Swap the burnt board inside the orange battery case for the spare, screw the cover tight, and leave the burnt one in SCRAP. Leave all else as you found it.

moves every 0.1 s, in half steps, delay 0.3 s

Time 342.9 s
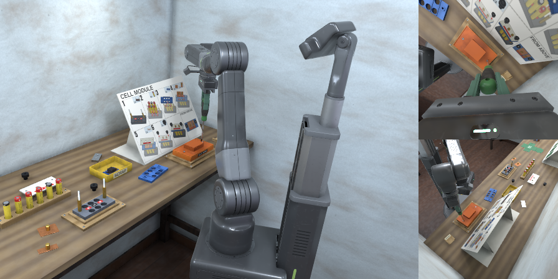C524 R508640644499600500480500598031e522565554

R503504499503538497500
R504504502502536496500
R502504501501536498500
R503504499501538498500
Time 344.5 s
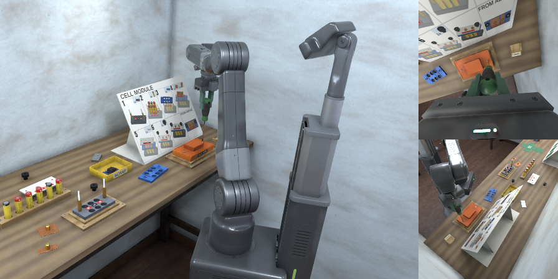C524 R509640645499600500578501563031e523564554

R502500496
R502494496500500496500
R501484498499492497500
R499478497500478500500
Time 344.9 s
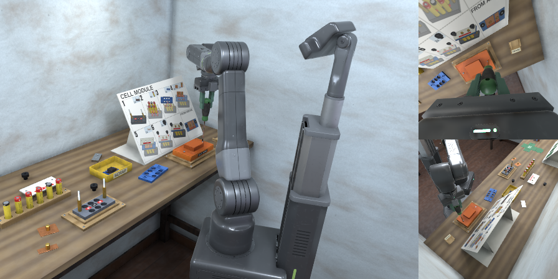C524 R509640645498600501583501555031e523564554

R500482496500452500500
R500488496500426500500
R499494497500408500500
R500496496500400500500
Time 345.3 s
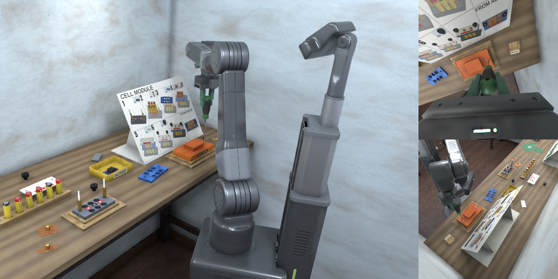C524 R509637644500600500575500566031e523564554

R500498494500396500500
R500498496500394500500
R502498496500394500500
R502498496500396500500
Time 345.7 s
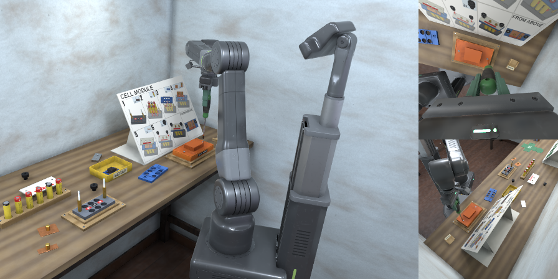C524 R509636644500600500514500599031e523564553

R502498496500396500500
R502500496500394500500
R502500496500394500500
R501498498500396500500
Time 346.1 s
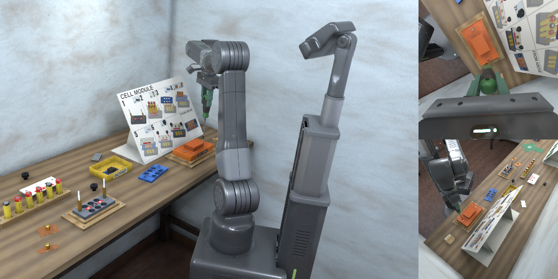C524 R509636644500600500438500578031e523564553

R501498498500396500500
R501498498500394500500
R501498498500394500500
R501498498500394500500
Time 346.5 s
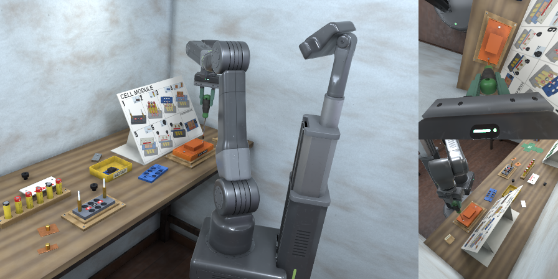C524 R510636643500600500400500509031e523564553

R500498500502394501500
R500498500503394499500
R500498500501396498500
R498498499500396500500
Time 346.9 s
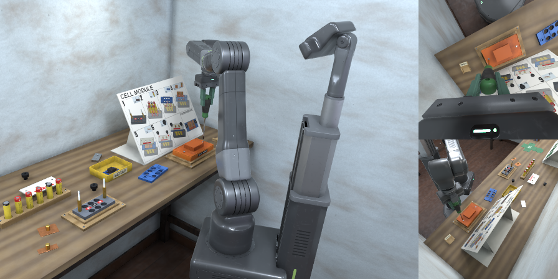C524 R510636644500600500425500434031e523564553

R498500499500394500500
R499498497500394500500
R498498499500394500500
R498498499502394501500
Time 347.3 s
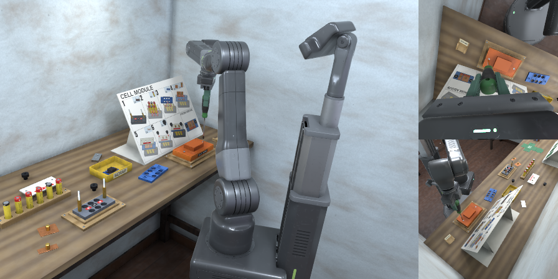C524 R510636644500600500496500400031e523564553

R496498498502396501500
R497498497501396498500
R497498497501400498500
R499498497500408500500
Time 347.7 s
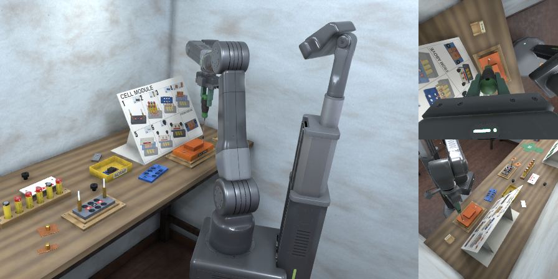C524 R509636644500600500570501429031e523564553

R499498497500430500500
R499500497500456500500
R499498497500478500500
R501498498
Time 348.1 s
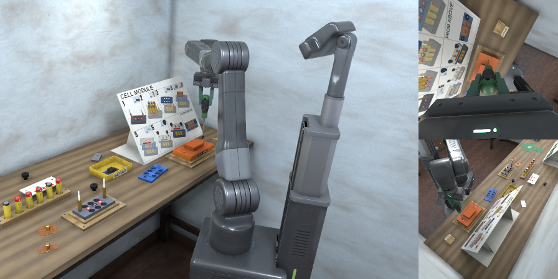C524 R509636644500600500600500493031e523564553

hold
hold
R502504496
R502508494
R502508496
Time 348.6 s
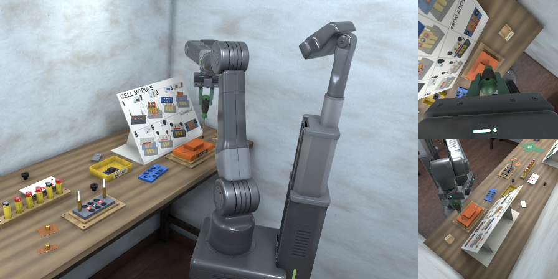C524 R508636644500600500600500508031e523564553

R501504498
R501504498
R501504498
R501504498
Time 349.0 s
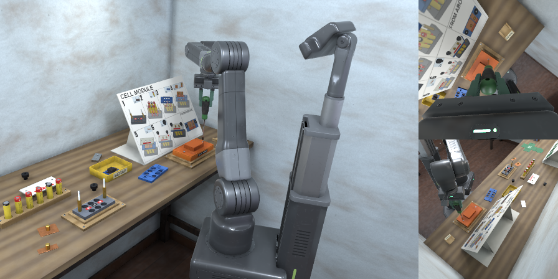C524 R509637644500600500600500507031e523564553

R499504497
R499506497
R501508498
hold
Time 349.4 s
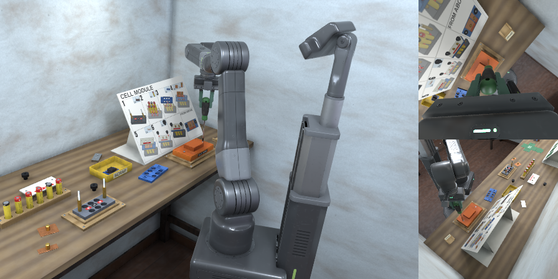C524 R509639644500600500600500507031e523564553

hold
hold
R499508497500516500500
R499508497500532500500
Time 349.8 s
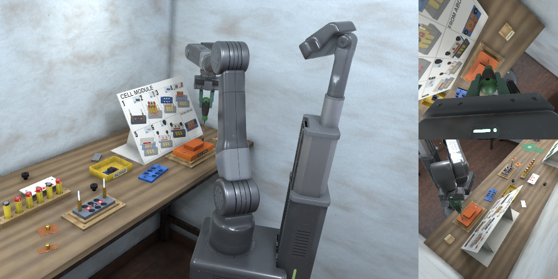C524 R509639644500600500600500507031e523564553

R499508497500538500500
R499508497500540500500
R501508498500540500500
R500508500500538500500
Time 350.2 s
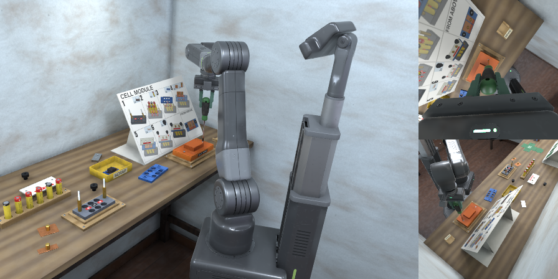C524 R509639644500600500600500495031e523564553

R500508500500538500500
R499508497500540500500
R499508497501540498500
R499508497501540498500
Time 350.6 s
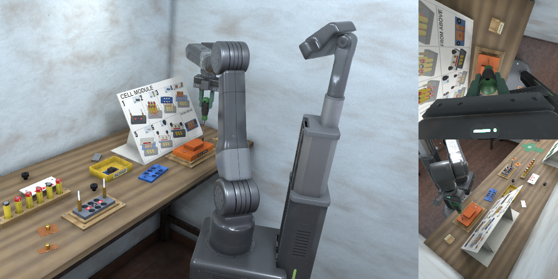C524 R509639644499600500594501467031e523564553

R501508498500540500500
R501508498500538500500
R501508498498538499500
R501508498498540499500
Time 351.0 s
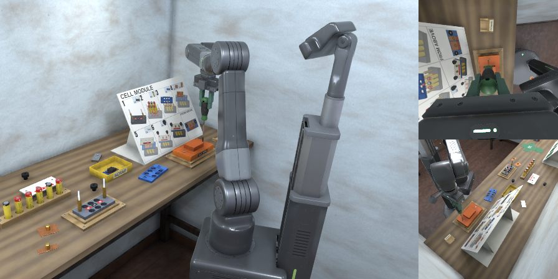C524 R509639644500600501580501440031e523564553

R499508497500540500500
R499508497500538500500
R499508497500538500500
R499508497500540500500
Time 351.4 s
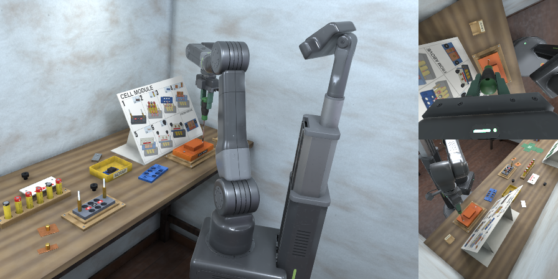C524 R509639644499600500559501419031e523564553

R499508497500540500500
R499508497500538500500
R499508497500538500500
R499508497500540500500
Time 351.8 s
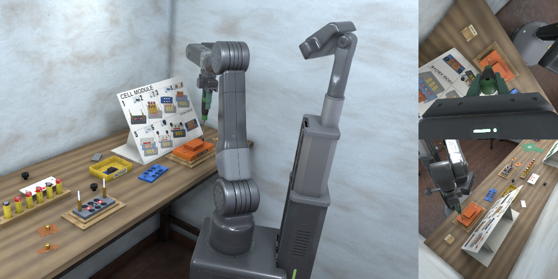C524 R509639644500600500537501407031e523564553

R499508497500540500500
R499508497499536502500
R499508497499522502500
R499508497500508500500
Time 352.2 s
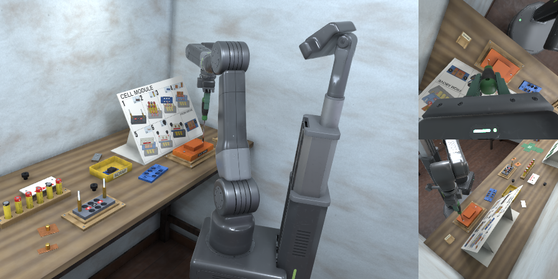C524 R510639644500600501504501400031e523564553

hold
hold
R499504497
R499500497
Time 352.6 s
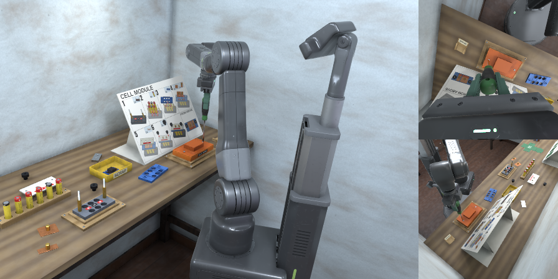C524 R510639644500600500487500401031e523564553

R499498497
R499496497
R499494497
hold
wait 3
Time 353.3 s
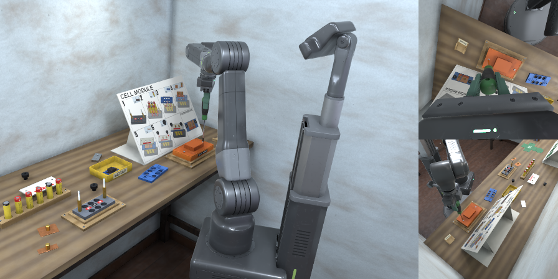C524 R509638644500600500487500401031e523564553

R499500497
hold
R499500497
R501502498
R501502498500504500500
R502500496500518500500
R500500496500530500500
R499500497500536500500
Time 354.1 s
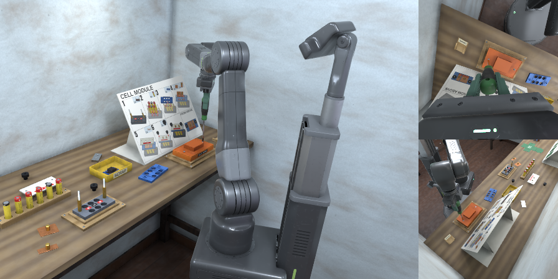C524 R509639643500600500486500401031e523564553

R501498498500538500500
R501498498500538500500
R501498498500538500500
R499500497500538500500
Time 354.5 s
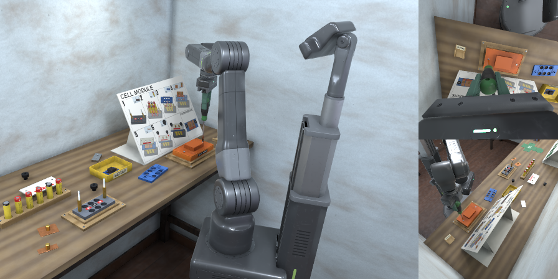C524 R509639643500600500464500407031e523564553

R500500496500536500500
R500498496500536500500
R499498497499538502500
R501498498499538502500
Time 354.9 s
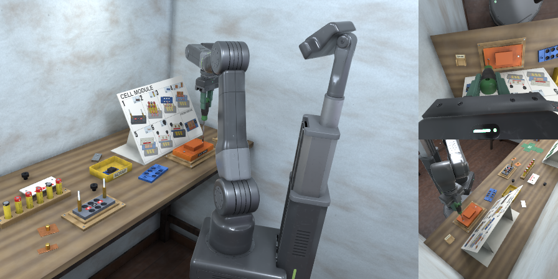C524 R509639643500600500438500421031e523564553

R501500498499538502500
R499500497500538500500
R499500497500536500500
R499498497500536500500
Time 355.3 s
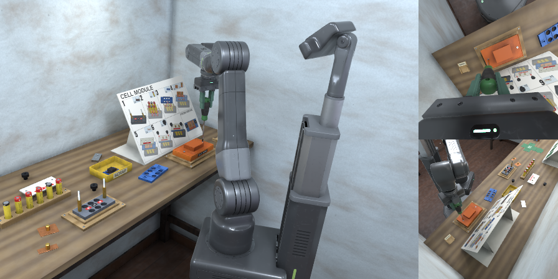C524 R509639643500600500418500443031e523564553

R499498497499538502500
R499500497499538502500
R499500497499538502500
R499500497499536502500
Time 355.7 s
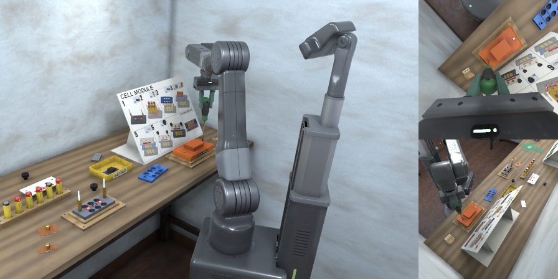C524 R509639643500600500405500469031e523564553

R497500497499536502500
R497500497499538502500
R497500497499536502500
R499500497499520502500
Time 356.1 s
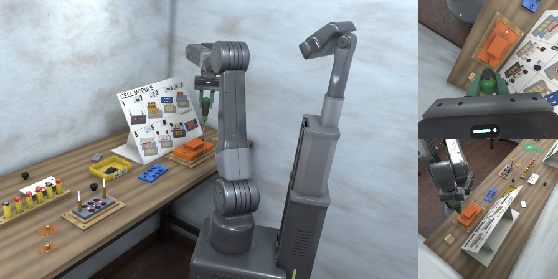C524 R509639643500600500400500497031e523564553

R499500497499506502500
hold
R499502497
hold
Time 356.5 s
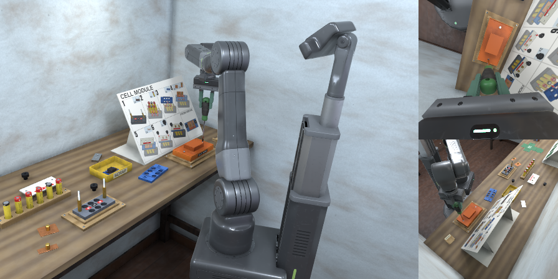C524 R509639643500600500402500518031e523564553

hold
hold
R499504497
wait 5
R499504497499522502500
R497504497499544502500
R497504497499550502500
R496504498499550502500
R498502499499550502500
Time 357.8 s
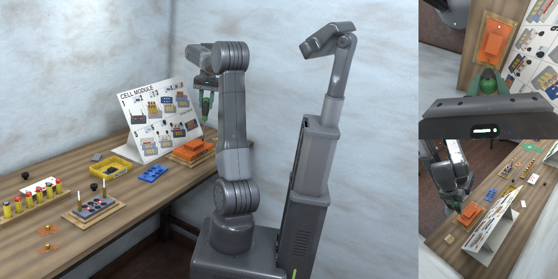C524 R509639643500600500402500520031e523564553

R498502499499552502500
R499502497501552503500
R499502497501552503500
R498502499501552503500
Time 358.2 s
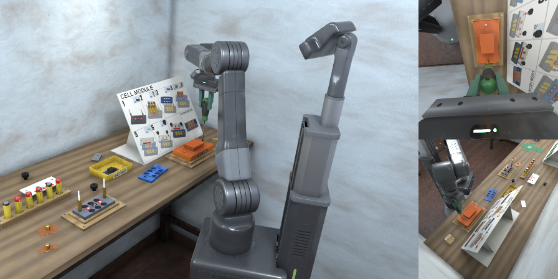C524 R509639643501600500420501559031e523564553

R498502499499550502500
R498502499499550502500
R498502499501552503500
R498502499501552503500
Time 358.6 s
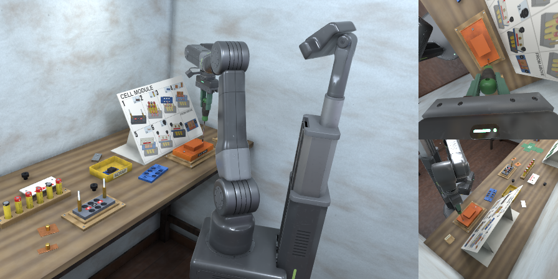C524 R509639643501600500449500586031e523564553

R498502499501550503500
R498502499501536503500
R498502499501524503500
R498502499501518503500
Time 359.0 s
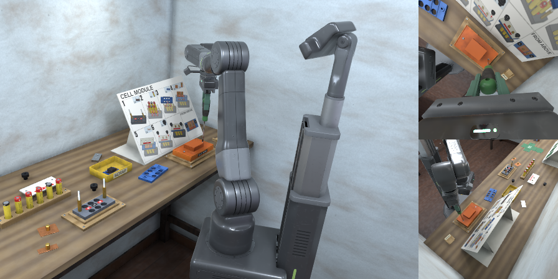C524 R509639643500600500486500599031e523564553

R498502499501516503500
R498502499501518503500
R498502499501518503500
R498502499501516503500
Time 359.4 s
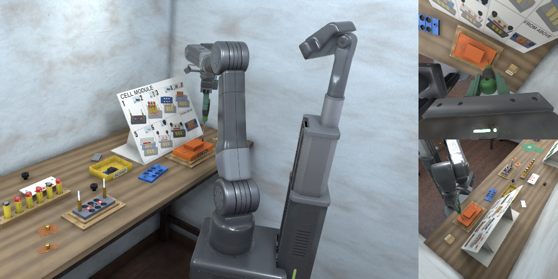C524 R509639643500600500508500600031e523564553

R498502499501516503500
R498502499501516503500
R498502499501516503500
R498502499502518501500
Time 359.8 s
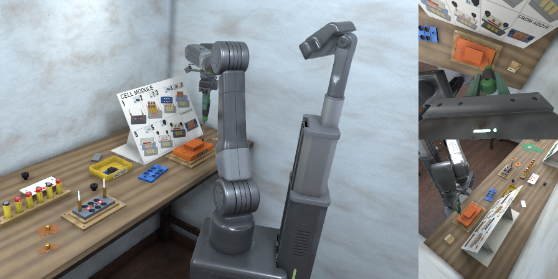C524 R509639643500600500521500598031e523564553

R498502499502520501500
R498502499501532503500
R497502501501544503500
R497502501501550503500
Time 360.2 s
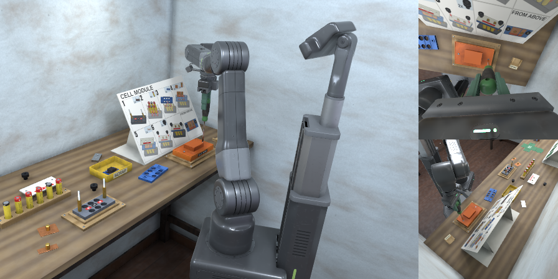C524 R509639643500600500532500595031e523564553

R498502499501548503500
R498502499501536503500
R498502499502524501500
R498502499502518501500
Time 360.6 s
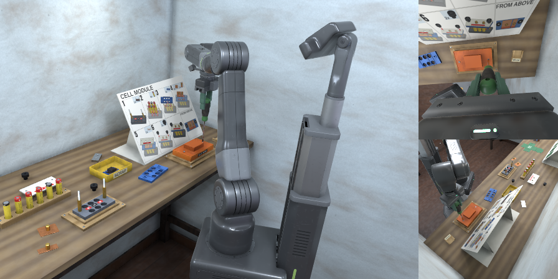C524 R509639643500600499560500580031e523564554

R500502500501518503500
R500502500501518503500
R498502499502516501500
hold
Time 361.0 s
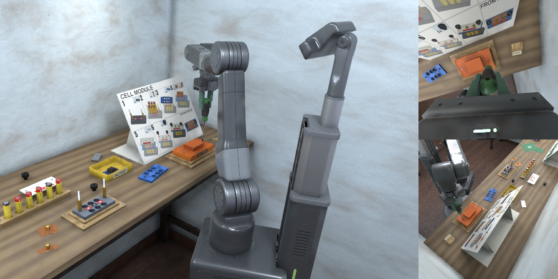C524 R509639643500600499576500565031e522564553

hold
hold
R501494498
R499488497501492503500
